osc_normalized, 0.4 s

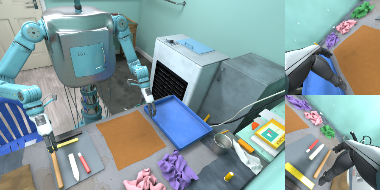R 471 -316 154, 0 0 -100, 100 0 0, 96, tips 15 -12 123, 21 106 124, 4 106 125. L 495 195 128, 0 0 -100, -100 0 0, 96, tips 15 12 123, 21 -106 124, 4 -106 125. Base. Camera 1031 -262 814, -61 47 -64, 55 83 9

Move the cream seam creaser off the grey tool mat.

[0.000, 0.000, 0.000, 0.000, 0.000, 0.000, -1.00, 0.000, 0.000, 0.000, 0.000, 0.000, 0.000, 0.000, 0.000, 0.000, 0.000, 0.000, 0.000, 0.000, 0.000, 0.000, -1.00, 0.000, 0.000, 0.000, 0.000, 0.000, 0.000, 0.000, 0.000, 0.000, 0.463, 0.075, -0.032]
